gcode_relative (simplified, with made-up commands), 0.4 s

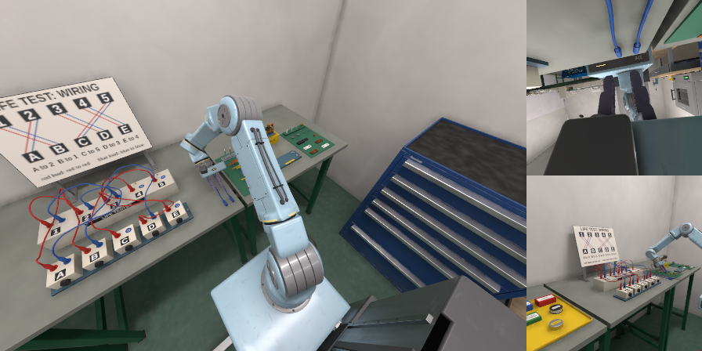R 491 26 915, -71 1 -71, -2 -100 0, 21. Base. Camera 3 137 1498, 54 -40 -74, -60 -80 0

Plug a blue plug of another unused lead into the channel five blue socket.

G91 G1 X-13.1 Y-0.5 Z-11.9
